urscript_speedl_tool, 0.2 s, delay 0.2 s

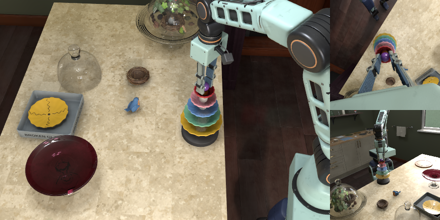R 118 900 860, 0 100 0, -67 0 -74, 29. Base. Camera 1143, 0 77 64, 100 0 0

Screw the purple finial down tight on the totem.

speedl(in_tool([0.001, 0.002, 0.001, 0.00, 0.00, 0.03]), a=5)
rq_move(173)
set_base([0.000, 0.000, 0.00])
